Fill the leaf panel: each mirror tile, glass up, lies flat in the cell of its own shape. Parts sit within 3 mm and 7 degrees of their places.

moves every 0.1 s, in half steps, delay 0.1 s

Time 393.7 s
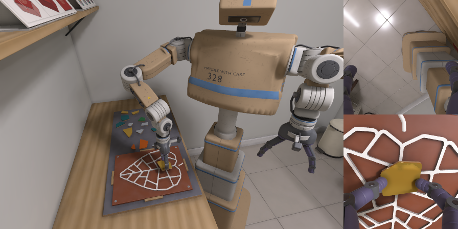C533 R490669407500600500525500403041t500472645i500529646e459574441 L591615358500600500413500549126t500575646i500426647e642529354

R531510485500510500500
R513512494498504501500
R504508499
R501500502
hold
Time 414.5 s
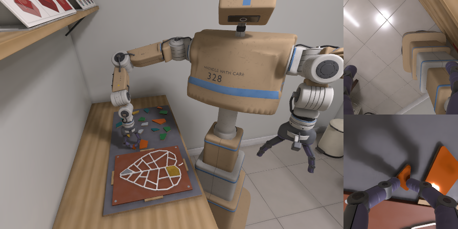C533 R441676447500600500594500534007t500491645i500515646e438569488 L591615358500600500413500549126t500575646i500426647e642529354

R501496502
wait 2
R502498501
R502494501
R502484501
R503472495500496500500
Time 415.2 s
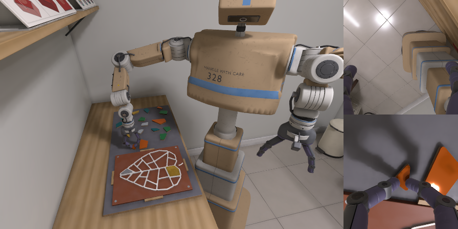C533 R441676448500600500594500534007t500491645i500514646e438569488 L591615358500600500413500549126t500575646i500426647e642529354

R503466482500486500500
R504468463500472500500
R505476444500456500500
R505484430500444500500
R504492420501436502500
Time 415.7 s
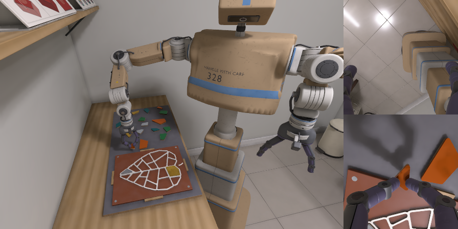C533 R441670442500600500588500547007t500491645i500514646e438566483 L591614358500600500413500549126t500575646i500426647e641529354

R504494413501430502500
R505496415500430500500
R505496415500430500500
R507496415498432501500
R505496417498434501500
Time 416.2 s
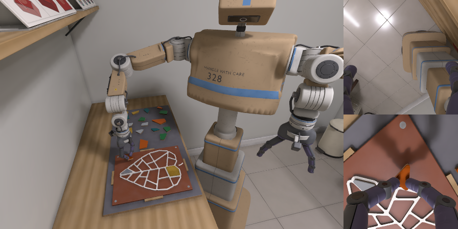C533 R442669418500600501540499592007t500491645i500514646e443567461 L591615358500600500413500549126t500575646i500426647e642529354

R505498422498436501500
R505500432499442502500
R504502449499456502500
R501504466500472500500
R501508483500484500500
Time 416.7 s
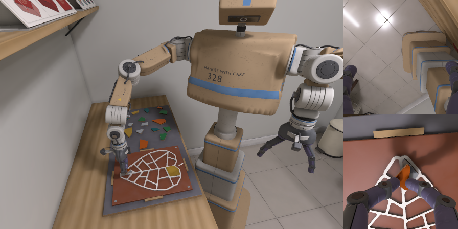C533 R442669398500600500488500599007t500491645i500514646e456568443 L591615358500600500413500549126t500575646i500426647e642529354

R502508493498492501500
hold
hold
hold
hold
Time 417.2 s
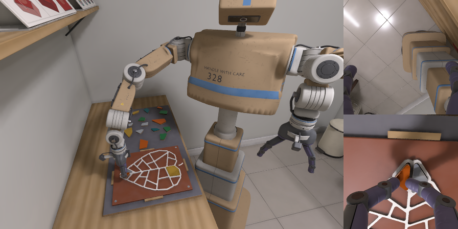C533 R442671395500600500480500598007t500491645i500514646e460570439 L591615358500600500413500549126t500575646i500426647e642529354

hold
R502498506
R502498508
hold
hold
R501496504
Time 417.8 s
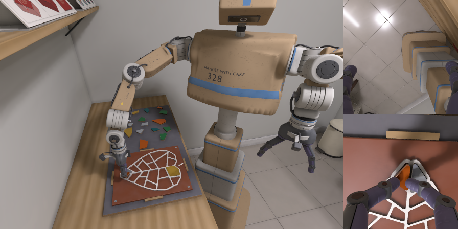C533 R442672396500600500480500598007t500491645i500514646e459570440 L591615358500600500413500549126t500575646i500426647e642529354

R501498504
R502500506
R504504505
R503506503
R503506503
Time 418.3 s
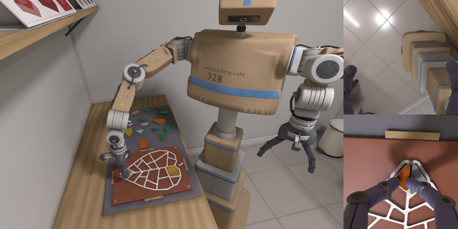C533 R442673396500600500480500598007t500491645i500514646e459571440 L591615358500600500413500549126t500575646i500426647e642529354

R501504504
R501502504
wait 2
Ri500485494
Rt500506497i500488495
R502496506t500499499i500495498
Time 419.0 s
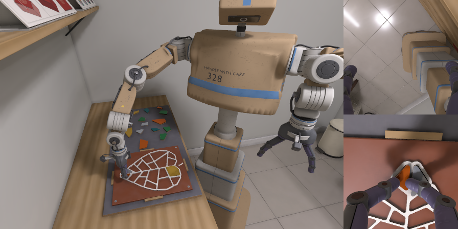C533 R442674396500600500480500598007t500491646i500514646e460572439 L591615358500600500413500549126t500575646i500426647e642529354

Rt500493500i500501500
Rt500493501i500503501
Rt500494501i500505501
Ri500503501
R501494504t500499500
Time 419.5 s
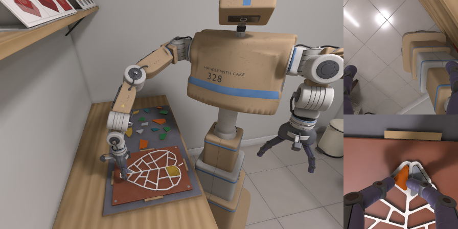C533 R442674396500600500480500598016t500483646i500516646e460572439 L591615358500600500413500549126t500575646i500426647e642529354

R501490504
hold
hold
hold
R503490503t500491500i500509500
R504484505t500484500i500516500
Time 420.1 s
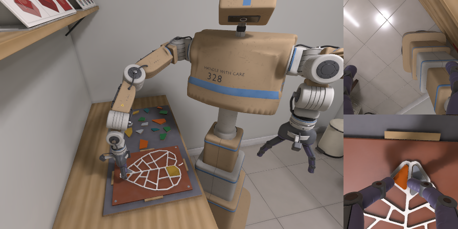C533 R442673396500600500480500598018t500482646i500517647e460572439 L591615358500600500413500549126t500575646i500426647e642529354

R507482517500512500500
R509486533500526500500
R511490553500540500500
R515492568500554500500
R517494580500566500500
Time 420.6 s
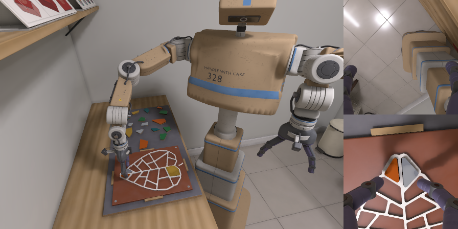C533 R444670402500600500497500600049t500467646i500532647e453568446 L591615358500600500413500549126t500575646i500426647e642529354

R518496584500568500500
R521498588501572498500
R520496584501572498500
R520498586500574500500
R521498588500574500500e481500566
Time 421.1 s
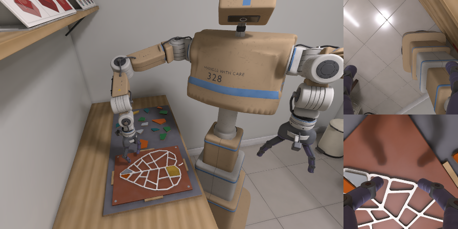C533 R448670423500600500556500583050t500467646i500533647e442569467 L591615358500600500413500549126t500575646i500426647e642529354

R520498584499570498500
R520498584501570498500
R519498580502568499500
R517500572500562500500
R515502558500550500500
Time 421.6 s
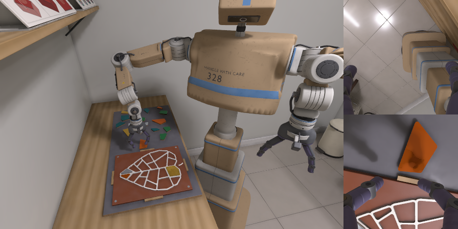C533 R453670445500600500595500532050t500467646i500533647e438569487 L591615358500600500413500549126t500575646i500426647e642529354

R510506543502536499500
R507510525502520499500
R506512513500510500500
R504506505500504500500
hold
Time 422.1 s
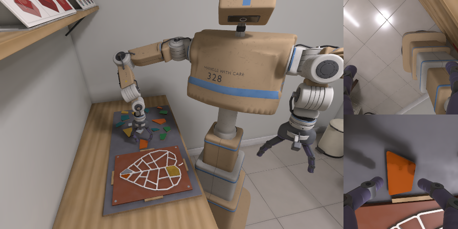C533 R456672455499600500600501504050t500467646i500533647e438570494 L591615358500600500413500549126t500575646i500426647e641529354

hold
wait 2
R502498499
R501498498
hold
hold
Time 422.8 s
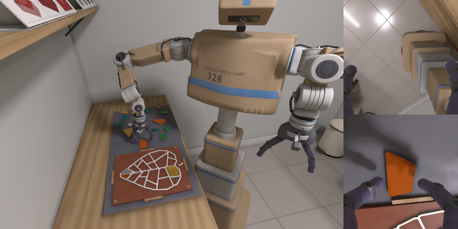C533 R456673455500600500600500503050t500467646i500533647e438570494 L591615358500600500413500549126t500575646i500426647e641529354

hold
R502506499t500505500i500495500
R502516499
R502516499t500505500i500495500
R502508501t500505500i500494500
R502502501t500505500i500494500
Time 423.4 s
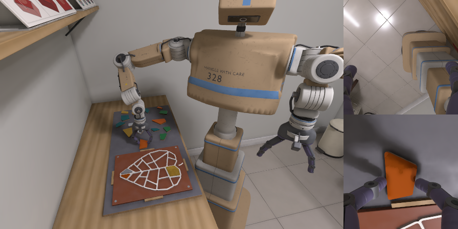C533 R456676454500600501600500503040t500472646i500528647e438572493 L591615358500600500413500549126t500575646i500426647e642529354

Rt500505500i500494500
Rt500505500i500494500
Rt500505500i500494500
Rt500505500i500494500
Rt500501500i500494500
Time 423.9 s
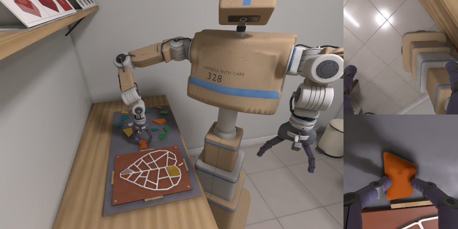C533 R456676454500600500600500503028t500478647i500522647e438572493 L591615358500600500413500549126t500575646i500426647e642529354

Rt500505498i500493497
Rt500509497i500487495
R501498502t500513495i500482493
R501488502
R502478499500498500500
R504468493500488500500
R510464485500474500500
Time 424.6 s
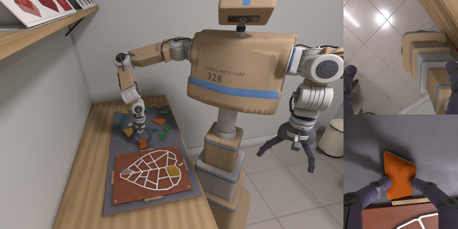C533 R456673454500600500600500505027t500479646i500523647e438571493 L591615358500600500413500549126t500575646i500426647e641529354

R513472471500456500500
R516482460500440500500
R516490456500430500500e502498448
R517494451500424500500e504496441
R517496451500424500500
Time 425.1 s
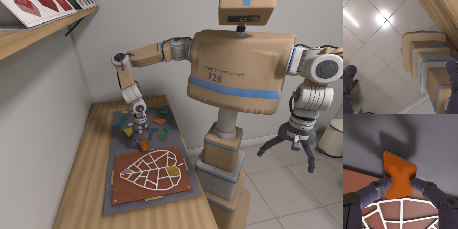C533 R458669446500600500589500545027t500479646i500523647e438569486 L591615358500600500413500549126t500575646i500426647e641529354

R519496451500424500500
R519496451500422500500
R519498451498422501500
R520498453498424501500
R519496451498422501500
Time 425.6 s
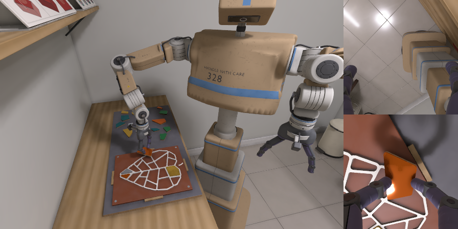C533 R463669431500600500532500595027t500479646i500523647e440570472 L591615358500600500413500549126t500575646i500426647e642529354

R517496451500422500500
R517496451500422500500e523490441
R517496451498422501500e525490443
R519496451498422501500e528490444
R519498451498422501500
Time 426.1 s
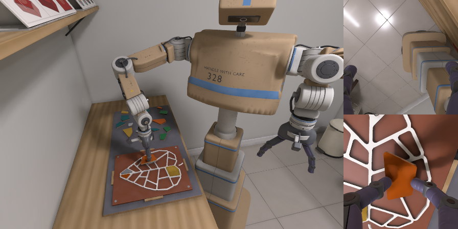C533 R467669418500600500462500593027t500479646i500523647e445568458 L591615358500600500413500549126t500575646i500426647e642529354

R517498451500422500500
R517496451500422500500
R519496451498422501500
R516498454498428501500
R515498458500434500500
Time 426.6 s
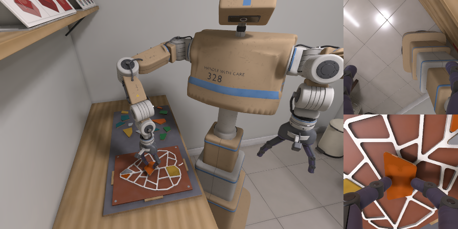C533 R472669404500600500411500546027t500479646i500523647e453566445 L591615358500600500413500549126t500575646i500426647e642529354

R512500469500448500500
R508502479498462501500
R505506488498476501500
R503508495500488500500
R501506502
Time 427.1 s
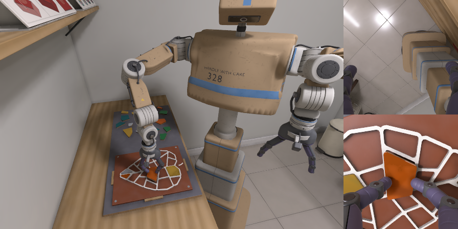C533 R474670397500600500401500511027t500479646i500523647e460565437 L591615358500600500413500549126t500575646i500426647e642529354

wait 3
R501498502
hold
R501500502
R501502504
R501506504
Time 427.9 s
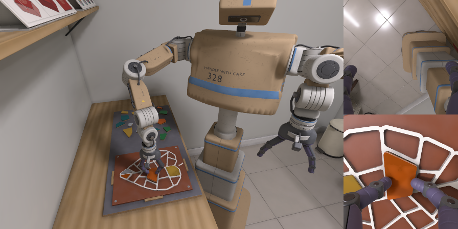C533 R474671397500600500400500509027t500479646i500523647e461566437 L591615358500600500413500549126t500575646i500426647e642529354

R501506504
R501506502
R501504502
R501502502
hold
